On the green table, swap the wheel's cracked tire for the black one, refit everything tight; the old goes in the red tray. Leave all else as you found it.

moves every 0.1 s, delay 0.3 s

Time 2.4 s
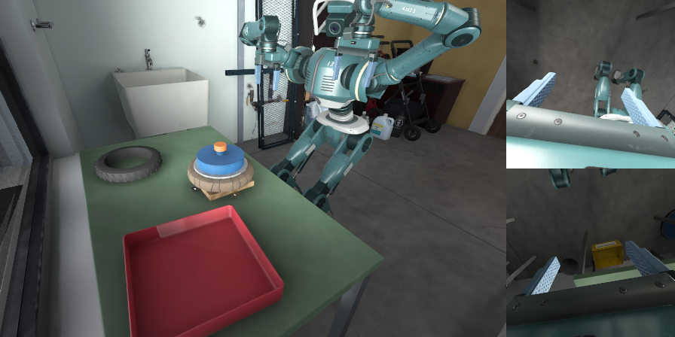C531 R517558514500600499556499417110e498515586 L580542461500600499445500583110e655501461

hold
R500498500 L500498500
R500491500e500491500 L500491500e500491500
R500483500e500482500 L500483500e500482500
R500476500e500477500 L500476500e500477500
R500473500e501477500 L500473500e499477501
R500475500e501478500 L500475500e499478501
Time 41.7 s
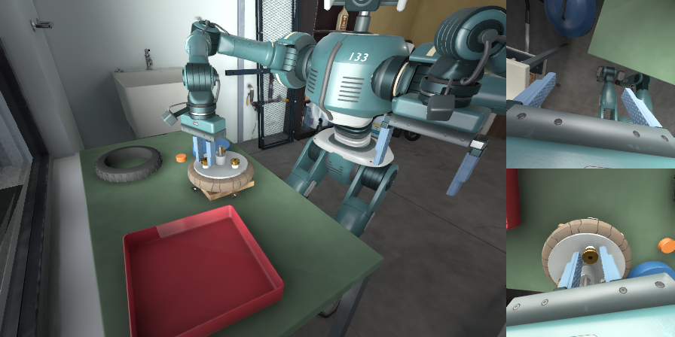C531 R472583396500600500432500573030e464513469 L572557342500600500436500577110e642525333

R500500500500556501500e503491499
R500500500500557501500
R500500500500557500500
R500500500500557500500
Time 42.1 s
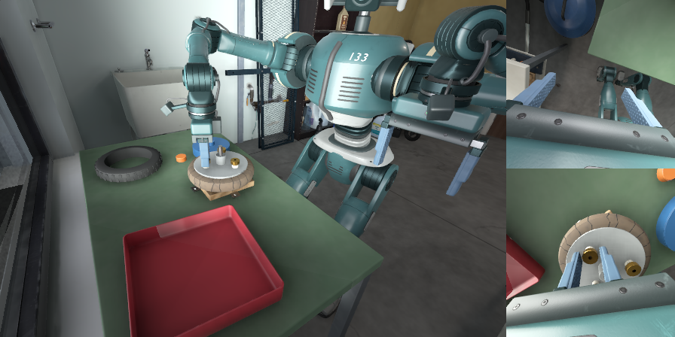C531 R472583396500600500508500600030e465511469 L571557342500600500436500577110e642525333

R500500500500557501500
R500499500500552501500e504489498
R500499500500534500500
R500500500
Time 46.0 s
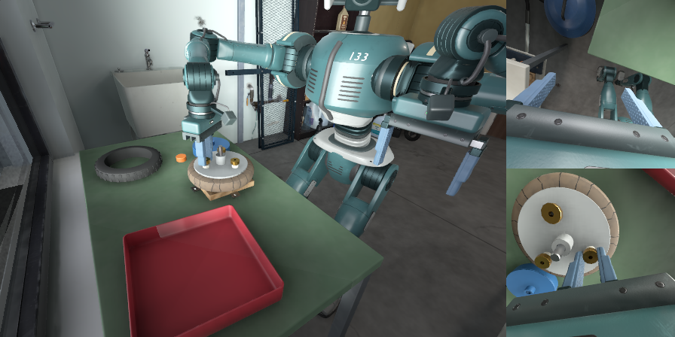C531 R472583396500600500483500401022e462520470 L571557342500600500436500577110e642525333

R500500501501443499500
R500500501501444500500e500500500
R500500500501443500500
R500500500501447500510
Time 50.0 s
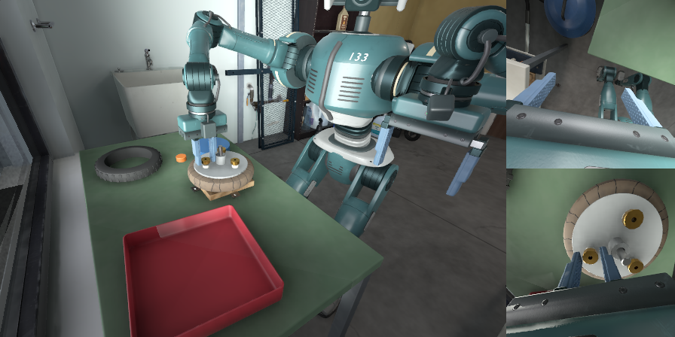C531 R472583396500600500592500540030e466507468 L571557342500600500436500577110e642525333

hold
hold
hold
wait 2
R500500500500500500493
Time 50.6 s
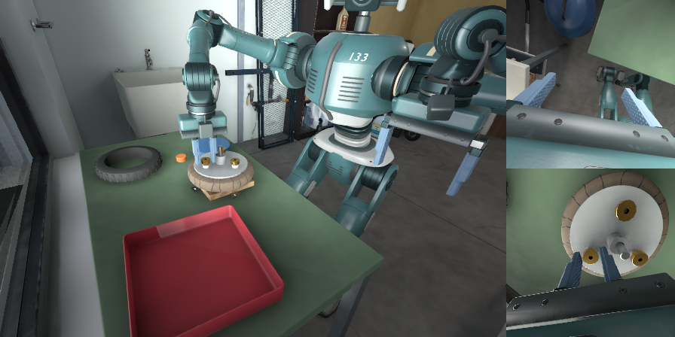C531 R472583396500600500594500535030e466507468 L571557342500600500436500577110e642525333

hold
R500500500500500500493
R500500500500500500504
hold
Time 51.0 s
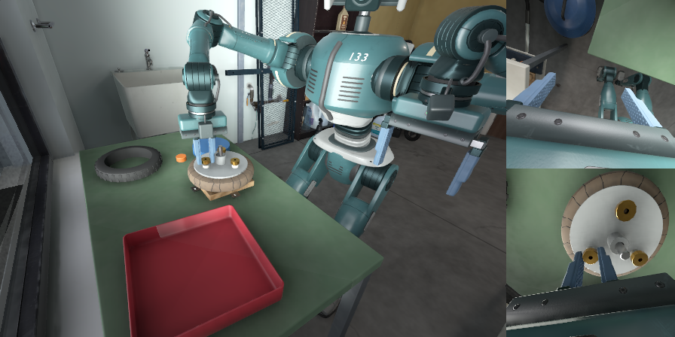C531 R472583396500600500594500535024e466507468 L571557342500600500436500577110e642525333

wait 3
R500500500500477500500
R500500500500454500500
R500500500500444500500e498505502
R500500500500444500500
R500500500500444500500
R500500500500443499500
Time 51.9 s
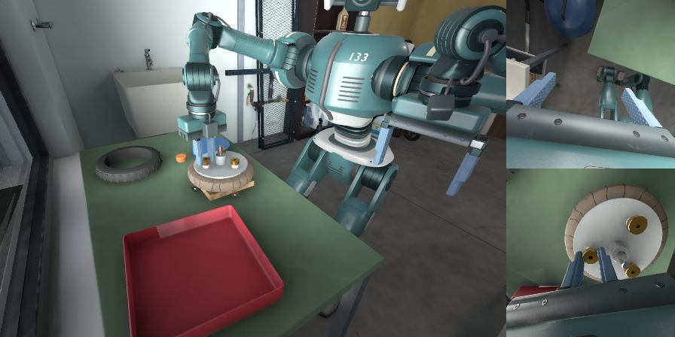C531 R472583396500600500562500578024e465509469 L571557342500600500436500577110e642525333

R500500500500443499500
R500500500500444500500
R500500500500444500500
R500500500501444500500e499504501
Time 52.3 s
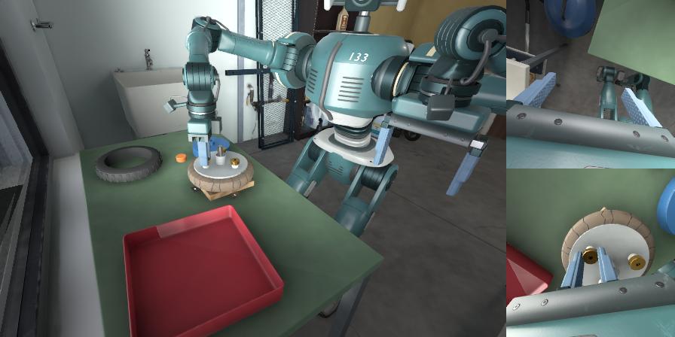C531 R472583396500600500484500599024e464512469 L571557342500600500436500577110e642525333

R500500500501443500500
R500500500500443500500
R500500501500444500500
R500500500500444500500e500501499
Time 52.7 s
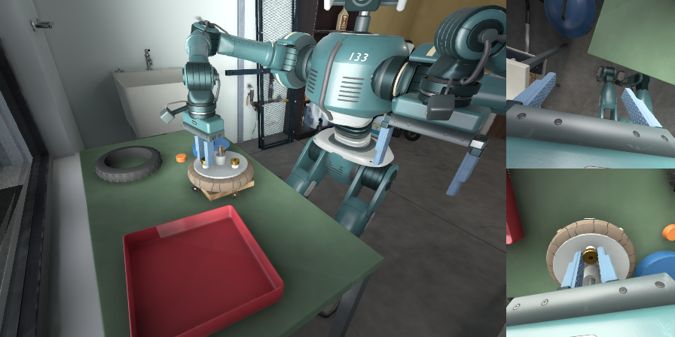C531 R472583396500600500416500554024e464515470 L571557342500600500436500577110e642525333

R500500500501444499500
R500500500501443500500
R500500500500443500500
R500500500500443499500
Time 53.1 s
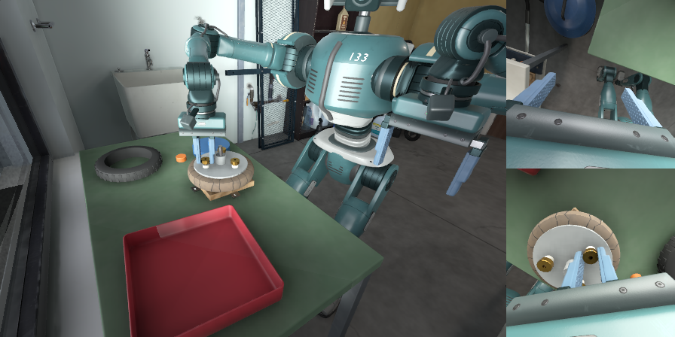C531 R472582396500600500403500475024e463516470 L572557342500600500436500577110e642525333

R500500500500444499500
R500500500500444499500
R500500500501444499500e500501500
R500500500501443500500
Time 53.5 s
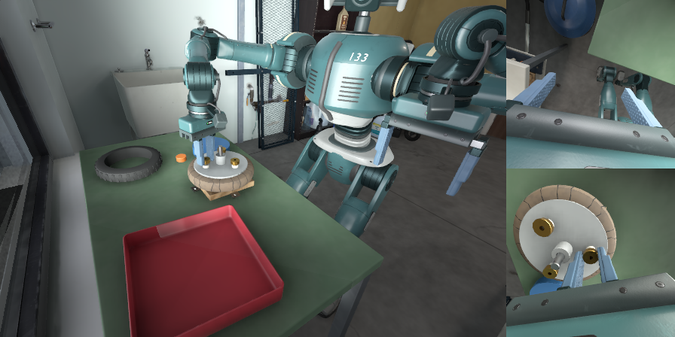C531 R472582396500600500454500411024e463519470 L571557342500600500436500577110e642525333

R500500500500443500500
R500500500500443499500
R500500500501443499500
R500500500500444500500
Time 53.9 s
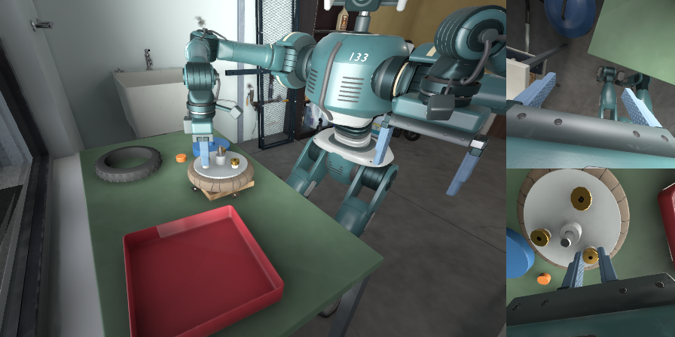C531 R472582396500600500534500406024e462520470 L571557342500600500436500577110e642525333

R501500500500443500500e500500500
R500500500500447500500
R500498500500467500500
R500496500500488500500
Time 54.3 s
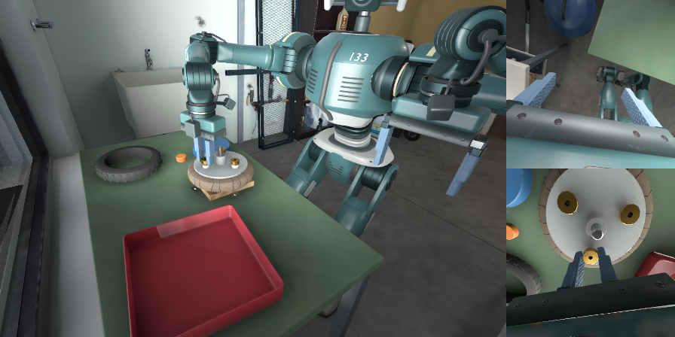C531 R472582396500600500593500463024e462522471 L571557342500600500436500577110e642525333

R500496500
hold
hold
R500491500
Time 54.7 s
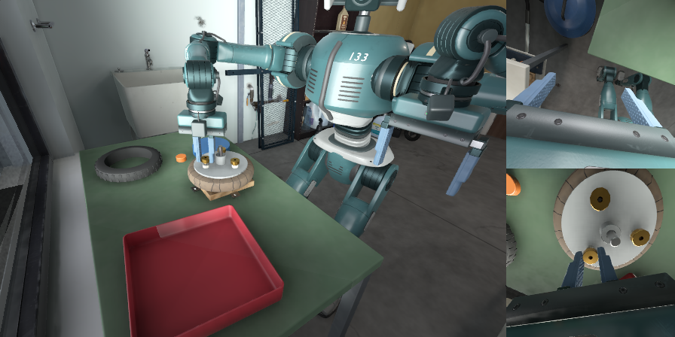C531 R472581396500600500600500492024e462521471 L571557342500600500436500577110e642525333

R499482501500502500500
R493480506500512500500
R485485513500526500500
R477495521500541500500
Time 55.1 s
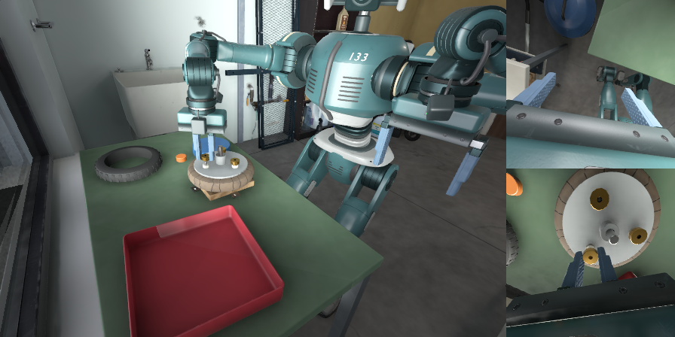C531 R472578396500600500600500490024e462520471 L571557342500600500436500577110e642525333

R472505526500551500500
R469515529500555500500e496502528
R469523529500555500500
R470534528500554501500
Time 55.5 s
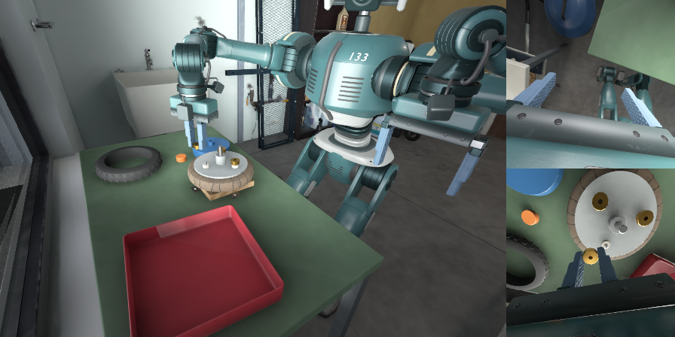C531 R463575404500600500580500439024e461519479 L571557342500600500436500577110e642525333

R473543525500549501500
R481543518500536500500
R488537511500522500500
R494525505500511501500
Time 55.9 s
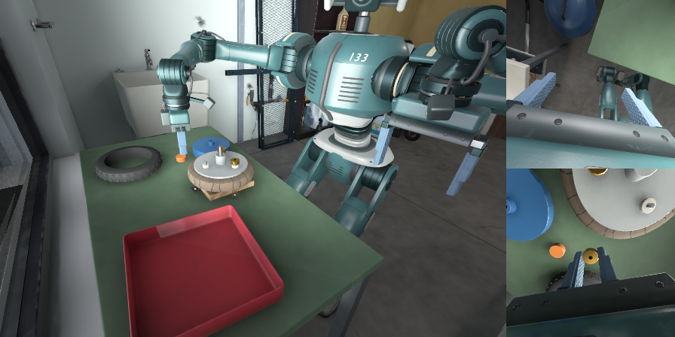C531 R450589416500600500514500401024e459524490 L571557342500600500436500577110e642525333

R499514502
R500506500500500500500
hold
hold
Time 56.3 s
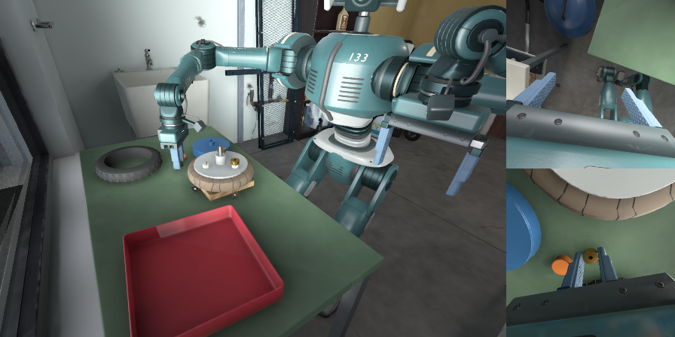C531 R447600419500600500492500400024e459529491 L571557342500600500436500577110e642525333

hold
R501500500500500500510
R501500500500500500507
R500500500
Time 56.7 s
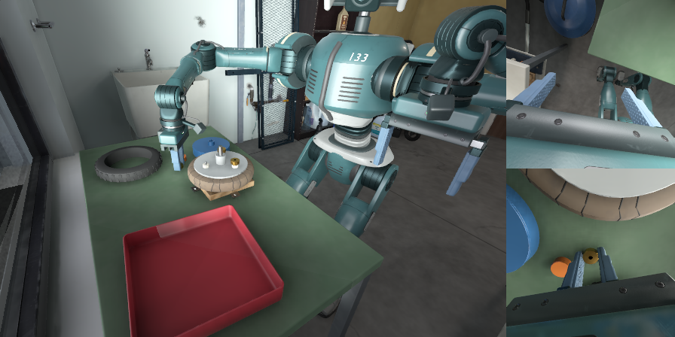C531 R446601419500600500492500400024e459529491 L571557342500600500436500577110e642525333

hold
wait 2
R500491500
R501481499500501500496
R505467495500509500500
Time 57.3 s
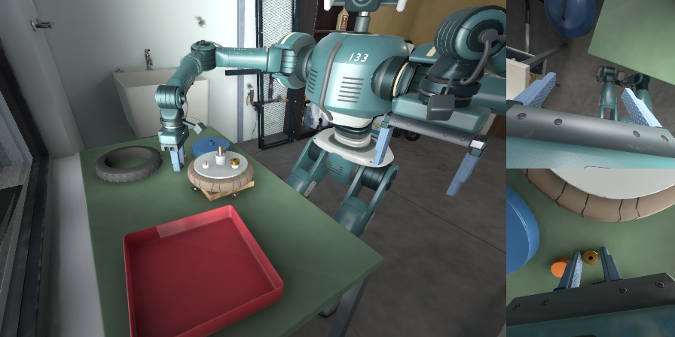C531 R447601419500600500492500400031e459529491 L571557342500600500436500577110e642525333

R511459490500519500500e501480493
R520458481500534500500e502477485
R528464474500548500500e503480478
R532474470500556500500e504484473
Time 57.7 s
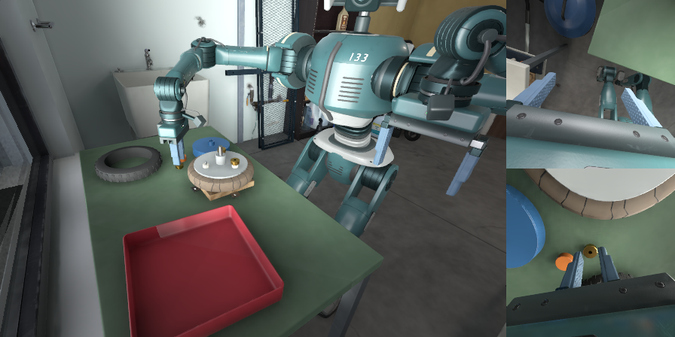C531 R448591417500600500483500401027e459523490 L571557342500600500436500577110e642525333

R533484469500557501500e506485470
R532493470500555501500
R530498473500552500500
R521502481499538500500
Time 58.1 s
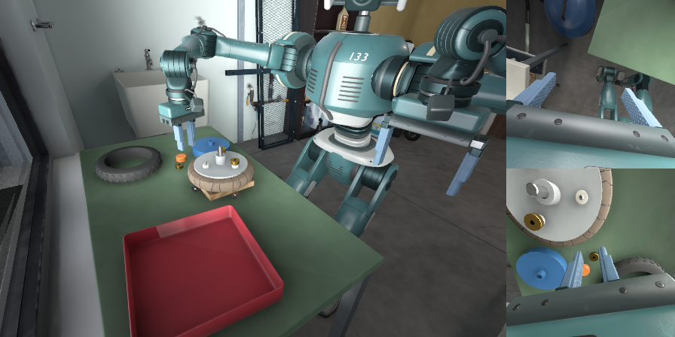C531 R460577406500600500423500436027e461516480 L572557342500600500436500577110e642525333

R512506489499522500500
R505506496500509500500
hold
hold
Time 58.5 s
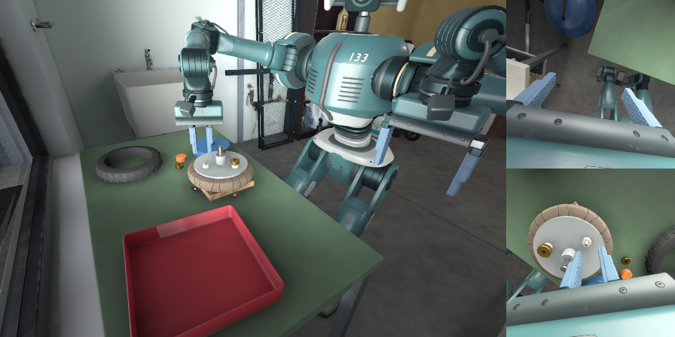C531 R471576397500600500400500494027e463514471 L572557342500600500436500577110e642525333

hold
R499507500
R499515500
R499519500
